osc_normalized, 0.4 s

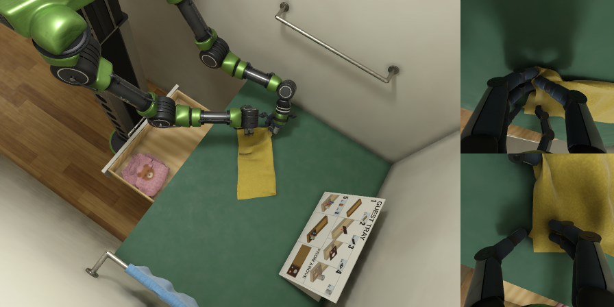R 539 126 819, 15 4 -99, 62 -78 6, 35, tips 0 -26 145, 12 26 147, -12 26 146. L 631 182 820, -13 -13 -98, 63 -78 2, 0, tips 0 4 141, 12 -7 145, -12 -7 144. Base. Camera 685 -501 2170, -10 33 -94, 85 51 9

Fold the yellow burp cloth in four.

[0.008, -0.004, 0.004, 0.000, 0.000, 0.000, 0.86, 0.000, 0.120, -0.044, 0.000, -0.087, -0.025, 0.000, -0.087, -0.026, 0.000, 0.000, 0.000, 0.000, 0.000, 0.000, 1.00, 0.000, 0.000, 0.000, 0.000, 0.000, 0.000, 0.000, 0.000, 0.000, 0.000, 0.000, 0.000]
